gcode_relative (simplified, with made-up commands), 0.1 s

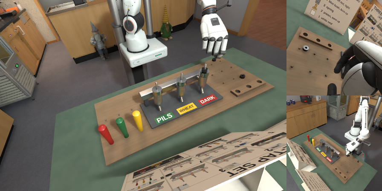R 515 273 103, 1 -1 -100, 96 -30 1, 17, tips 24 39 155, 24 94 157, 9 61 105, -14 57 93, -31 55 85. Base. Camera 1019 -261 518, -69 16 -70, 36 92 -14

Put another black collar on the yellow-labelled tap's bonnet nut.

G91 G1 X-11.1 Y14.9 Z-10.5 A0.2 B0.4 C2.8 S16.4
